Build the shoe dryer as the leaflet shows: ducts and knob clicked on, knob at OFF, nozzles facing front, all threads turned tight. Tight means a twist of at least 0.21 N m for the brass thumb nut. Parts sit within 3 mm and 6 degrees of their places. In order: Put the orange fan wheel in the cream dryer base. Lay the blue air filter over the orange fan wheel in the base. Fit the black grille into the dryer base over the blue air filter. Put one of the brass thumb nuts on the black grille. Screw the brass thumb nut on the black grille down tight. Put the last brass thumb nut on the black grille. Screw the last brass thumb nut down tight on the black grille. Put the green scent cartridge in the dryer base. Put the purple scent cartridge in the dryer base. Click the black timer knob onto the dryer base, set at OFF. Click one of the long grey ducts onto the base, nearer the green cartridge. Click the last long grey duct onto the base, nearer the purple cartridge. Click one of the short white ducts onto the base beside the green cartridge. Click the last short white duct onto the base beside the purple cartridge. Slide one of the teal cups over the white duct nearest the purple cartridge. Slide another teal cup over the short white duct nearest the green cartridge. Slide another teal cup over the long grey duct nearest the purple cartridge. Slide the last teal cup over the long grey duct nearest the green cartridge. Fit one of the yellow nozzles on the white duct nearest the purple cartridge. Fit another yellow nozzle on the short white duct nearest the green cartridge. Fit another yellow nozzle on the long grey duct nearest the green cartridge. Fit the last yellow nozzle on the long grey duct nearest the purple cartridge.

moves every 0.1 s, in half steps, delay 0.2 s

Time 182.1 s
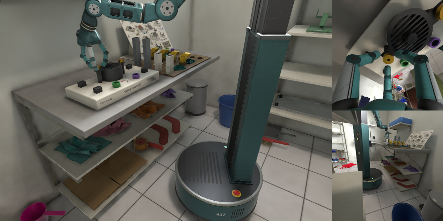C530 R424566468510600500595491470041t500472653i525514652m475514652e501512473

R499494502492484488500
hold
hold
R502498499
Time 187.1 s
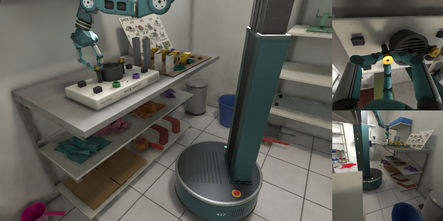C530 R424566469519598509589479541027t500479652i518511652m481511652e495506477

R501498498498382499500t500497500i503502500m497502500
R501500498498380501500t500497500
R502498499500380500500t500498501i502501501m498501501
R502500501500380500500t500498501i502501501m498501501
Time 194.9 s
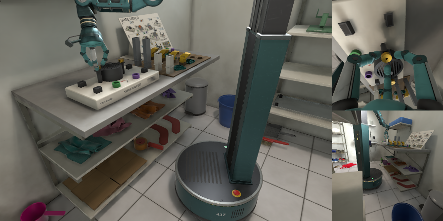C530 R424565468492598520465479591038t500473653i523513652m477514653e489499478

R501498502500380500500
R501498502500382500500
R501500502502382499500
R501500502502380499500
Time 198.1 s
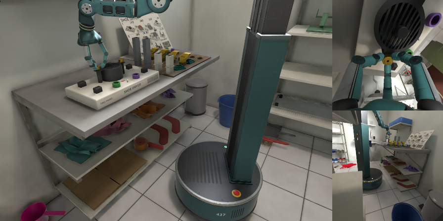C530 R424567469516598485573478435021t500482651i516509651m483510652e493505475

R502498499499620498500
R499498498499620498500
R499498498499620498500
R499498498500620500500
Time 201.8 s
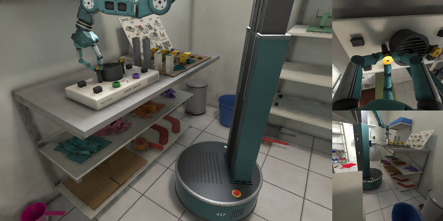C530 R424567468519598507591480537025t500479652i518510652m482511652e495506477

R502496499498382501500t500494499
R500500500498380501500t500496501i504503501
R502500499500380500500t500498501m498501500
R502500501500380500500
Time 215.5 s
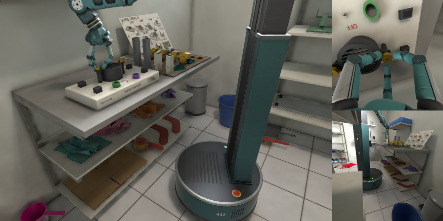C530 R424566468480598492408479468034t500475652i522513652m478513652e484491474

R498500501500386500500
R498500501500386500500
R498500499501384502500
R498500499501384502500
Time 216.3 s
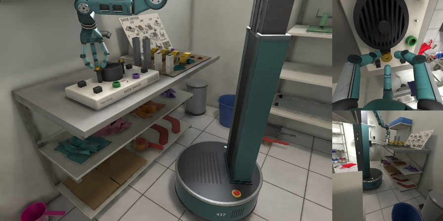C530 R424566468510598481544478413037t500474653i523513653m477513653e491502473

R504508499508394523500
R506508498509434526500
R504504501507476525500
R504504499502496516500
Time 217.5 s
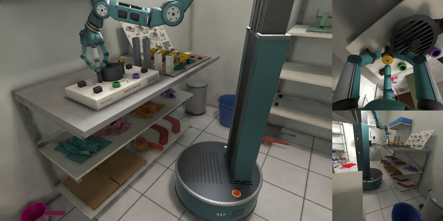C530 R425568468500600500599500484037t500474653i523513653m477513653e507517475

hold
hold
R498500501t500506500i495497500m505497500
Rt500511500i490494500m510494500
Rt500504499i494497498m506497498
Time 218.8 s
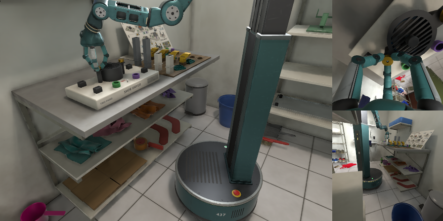C530 R424568469500600500593499464019t500483651i515509651m483510651e506516474

R499496498502558499500
R499496498502558499500
R498496501500554500500
R498496501501534502500
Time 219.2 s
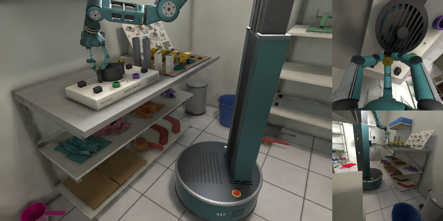C530 R424568469500600500570500429019t500483651i515509651m484510651e502512471

hold
hold
R498496499500524500500
R498496499500548500500
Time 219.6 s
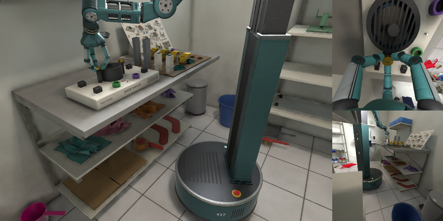C530 R425568469500600500555500416019t500483651i515509651m483510651e499509469

R498496499500556500500
R498496499500556500500
R496496499500558500500
R496496499500554500500
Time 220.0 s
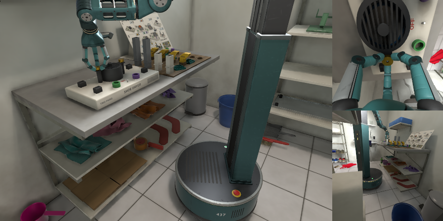C530 R425568469500600500531500405019t500483651i515509651m483510651e494504467

R496496501500536500500
hold
Ri467482474m533480472
R500496506498504501500
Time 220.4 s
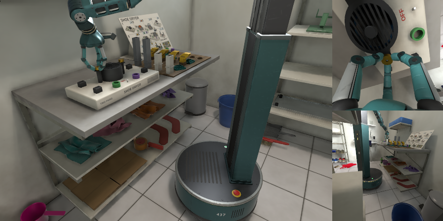C530 R424568468500600501497501400019t500481651i515509651m485508651e485490465

hold
R499498504
hold
hold
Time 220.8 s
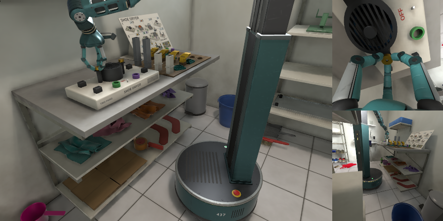C530 R424568468500600500496500400019t500481651i515509651m485508651e485490465

Rt500524486i472484480m527483479
R500496506t500510496i488493494m511493494
Rt500499500i500500501m500500501
Rt500499500i501500500m499500500
Rt500498499i501500499m499500499
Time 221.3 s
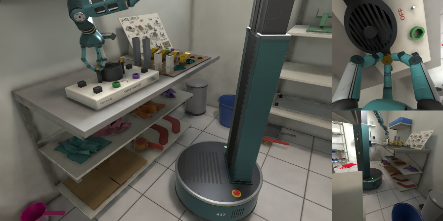C530 R424568468500600500496500400020t500480651i515509651m485509651e485490465

R501500504t500498500i500500499m499500499
Rt500497500i501500499m498501499
Rt500499500
Ri500500498
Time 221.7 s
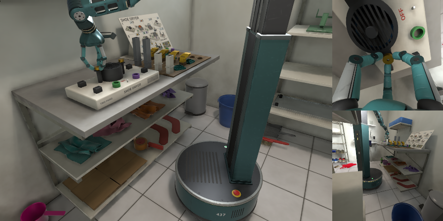C530 R424568469499600500495500400027t500478651i519511652m482510652e485490466

hold
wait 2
R499500498499498498500
R500498500493486498500i500500501
R501494502483472498500
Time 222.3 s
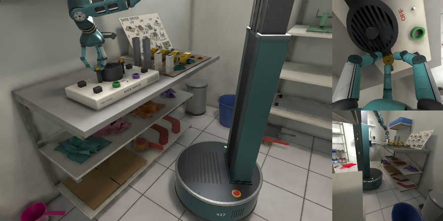C530 R424568469500600500495500400029t500477651i520511650m481511651e485490466

R504496505479464498500
R500494506479464498500t500498501i501501501m498501501
R499496504481464497500i502501501m497502501
R498498501485450498500t500497501i502501501
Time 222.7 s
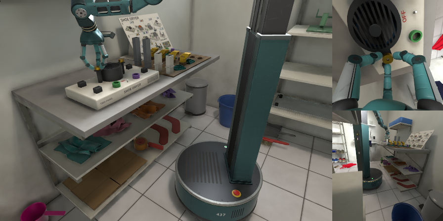C530 R424567469502600490512490401029t500477651i520512651m481511651e489498469

R498500499491426498500i502501501
R498500499498408499500m499501500
R499500498500402500500
R499502498502402508500
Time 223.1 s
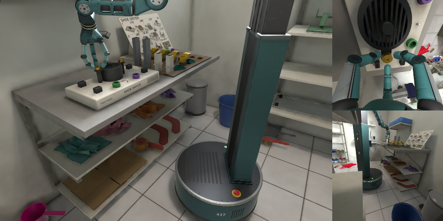C530 R424566469511598482548479415035t500474652i522513652m478513652e492503474

R501506498507402517500
R506510498509424525500
R506508500508462529500
R504504501504490522500
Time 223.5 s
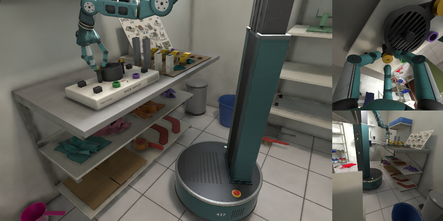C530 R424567469516598492590482460036t500473652i523513653m477513652e498509475

hold
R500500500501500502500
hold
hold
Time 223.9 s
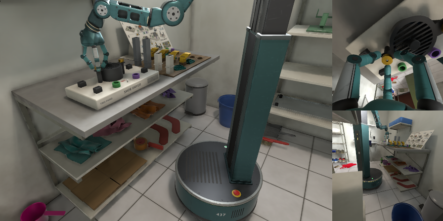C530 R425568469500600500599500485036t500473652i523513653m477513652e507517475

R500500500t500505501i495497500m504498501
R498500501t500511500i490494499m509495500
Rt500509500i493496500m508496500
Rt500508496i489494495m511494495
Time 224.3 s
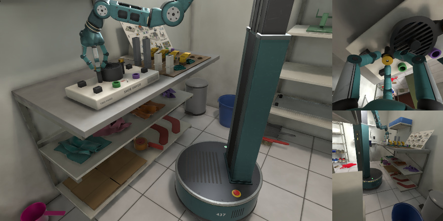C530 R424568469500600500599500485034t500475653i522513653m478513652e507517475

Rt500518490i476486484m525486484
R500502500500504500500t500525484i468481475m533481475
R498500501500524500500t500520488i473485481m527484481
R498498501500546500500t500520489
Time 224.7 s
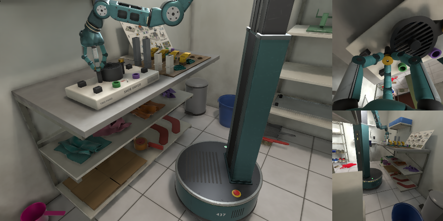C530 R424568469500600500599500485021t500482652i516509652m483510652e507517475

R500498500500554500500t500521488i471483479m528484480
R502498501501552502500t500523486i467481474m531483477
R502498499501534502500t500526484i464479470m533481473
R499498498500514500500t500526484i464479470m536479471
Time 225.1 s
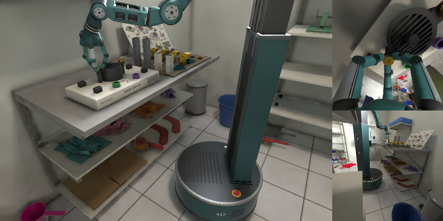C530 R424568469500600500591500459020t500483651i517510652m484509651e505515473

Ri465480471m537479470
Ri466481471m537479471
R499498496500506500500
R499498496500524500500
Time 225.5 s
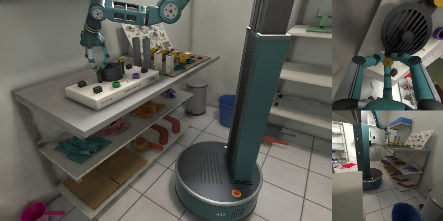C530 R424568469500600500584500446019t500484650i514508651m482510652e504514472

R499498496500544500500
R499498496500556500500
R496498495501556502500
R496498495501536502500i466482471m538479470
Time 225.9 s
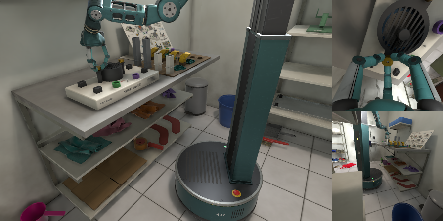C530 R425568469500600500575500433019t500484650i514508651m482511652e502512471

R495498495500516500500i466482472m538479470
R495498495i466482472m538479470
Ri466482472
R495498495500508500500t500525485i466482472
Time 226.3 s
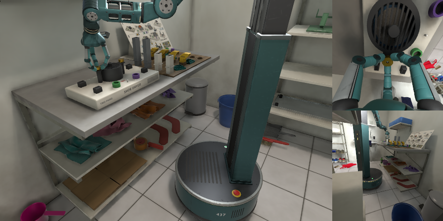C530 R425568469500600500556500417019t500484650i514508651m481511652e499509469

R495498495500526500500i465483472
R495498495498548501500i465483472
R495498495499558502500i465483472m538479469
R495498495501556502500i465483472m539478469
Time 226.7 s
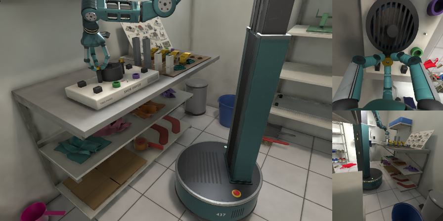C530 R425568469501600500550500413019t500484650i514508651m481511652e497507469

R494498500502538499500t500527483i465483472m538479469
R497498503499518498500i465483472m535480471
Ri464483471
Ri463482471
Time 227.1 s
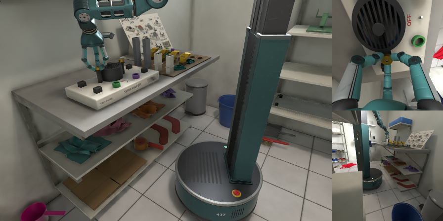C530 R424568468500600501519501402020t500481652i515509651m484509651e491499466

Rt500521488i470485479m527484480
Rt500507497i488494495m510494495
R500500500t500499500i499500500m499500500
Rt500498500i500500499
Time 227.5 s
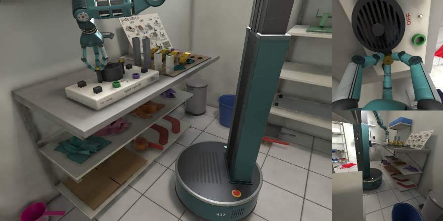C530 R424568469500600500516500401020t500482651i516509652m484509651e490498466

Rt500498500i500500499m499501500
Rt500498500i501500500m499501500
Rt500494500i505503500m495503500
Rt500494500i507504500m493504500
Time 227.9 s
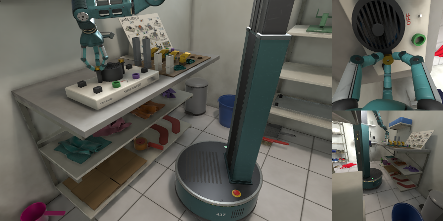C530 R424568469500600500516500401025t500480651i518511652m482510652e490498467

Rt500495501
Rt500497501m497502501
hold
hold
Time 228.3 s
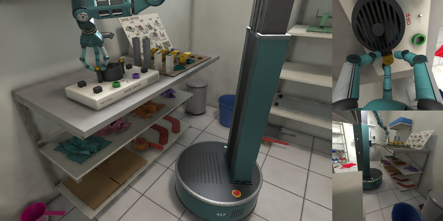C530 R424568469500600500516500401038t500473652i524514652m476514652e490498467

hold
hold
R499500498
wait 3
R498476501m501499499
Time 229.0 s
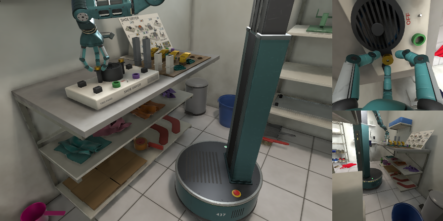C530 R424568468500600500516500401041t500472652i525515652m475514653e490498466

R498448501t500505498i494497498m507496497
R503422503t500501500i499499500m502499500
R508406512500502500500t500503499i496498499m503498499
R519404540501504502500t500509497i489494496m511494496
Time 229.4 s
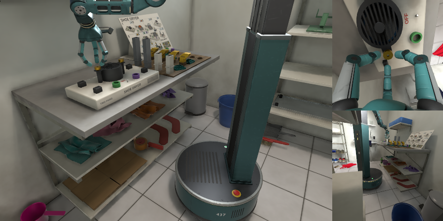C530 R424561468500600500516500401035t500474651i523513651m479512651e490499467

R536418571502508501500t500501500i499500500m501499500
R550450598503512503500t500496502i504502502m495503502
R555482616503514503500
R559500623503514503500
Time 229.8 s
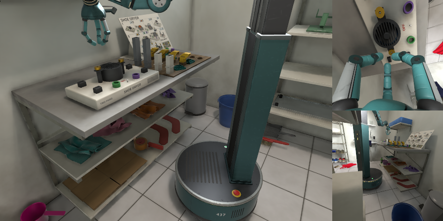C530 R428544476498600500513501401022t500479650i517510649m484509649e493504471

R561506622503514503500
R560506618503514503500
R558506619503514503500
R558506619505514503500
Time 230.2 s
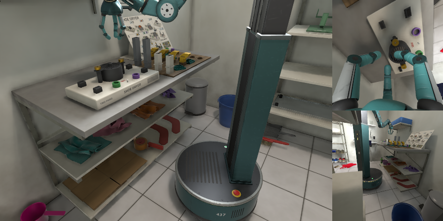C530 R442542504494600502501502400037t500473652i523513652m477513652e502514483

R558506619505516503500
R558506619505516505500
R560506618504514505500
R559506617504514505500
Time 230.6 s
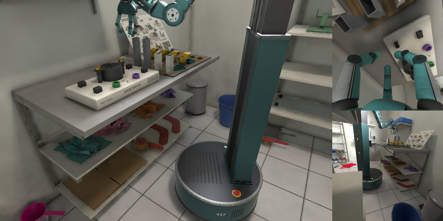C530 R454543530492600505490504401037t500473652i523513652m477513652e511519494

R557506617505514503500
R557506617505514503500
R558504619505514505500
R558504619505514505500
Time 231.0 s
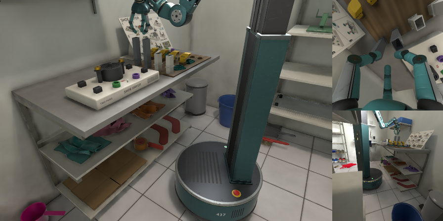C530 R466544556490599508480506402037t500473652i523513652m477513652e518521504

R558504619507514504500
R559506617507514502500
R559506617505514503500
R557504617505516505500
